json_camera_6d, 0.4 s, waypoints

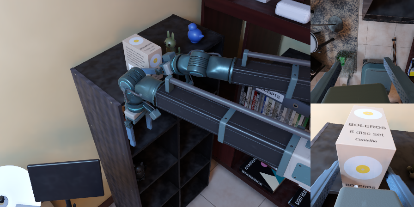R -12 -141 1085, -61 -9 79, 71 -52 48, 80. L -48 106 1025, 7 71 70, 60 -59 54, 80. Camera 1964, -7 -72 -69
{"right": {"position": [-0.012, -0.141, 1.085], "rotation": [-0.368, -0.848, -0.381, 0.706, -0.521, 0.479], "gripper": 0.080}, "left": {"position": [-0.048, 0.106, 1.025], "rotation": [-0.797, -0.379, 0.470, 0.600, -0.589, 0.542], "gripper": 0.080}}

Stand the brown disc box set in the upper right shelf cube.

{"right": {"position": [-0.043, -0.162, 1.109], "rotation": [-0.376, -0.846, -0.378, 0.703, -0.526, 0.478], "gripper": 0.080}, "left": {"position": [-0.047, 0.106, 1.025], "rotation": [-0.797, -0.379, 0.470, 0.600, -0.589, 0.542], "gripper": 0.080}}
